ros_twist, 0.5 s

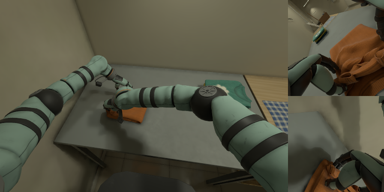R 448 226 35, 18 1 -98, 21 98 4, 37, tips 13 15 105, 18 64 105, 3 64 105. L 581 201 35, 0 0 -100, -10 99 0, 39, tips 13 -13 104, 18 -65 105, 3 -65 105. Base. Head 8 46. Camera 122 13 595, 62 10 -78, 14 -99 -1

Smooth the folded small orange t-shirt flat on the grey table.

right_twist: {linear: {x: 0.001, y: 0.011, z: -0.001}, angular: {x: 0.01, y: 0.00, z: 0.00}}
right_gripper: {position: 0.050}
right_thumb: {thumb_x: -0.001, thumb_y: -0.009, thumb_z: 0.000}
right_index: {index_x: 0.000, index_y: 0.012, index_z: 0.000}
right_middle: {middle_x: 0.000, middle_y: 0.010, middle_z: 0.000}
left_twist: {linear: {x: 0.000, y: 0.010, z: 0.000}, angular: {x: 0.01, y: 0.01, z: 0.02}}
left_gripper: {position: 0.051}
left_thumb: {thumb_x: 0.000, thumb_y: 0.009, thumb_z: 0.000}
left_index: {index_x: 0.000, index_y: -0.009, index_z: 0.000}
left_middle: {middle_x: 0.000, middle_y: -0.008, middle_z: 0.000}
cmd_vel: {linear: {x: 0.000, y: 0.000}, angular: {z: 0.000}}
head: {pan: 0.00, tilt: 0.00}
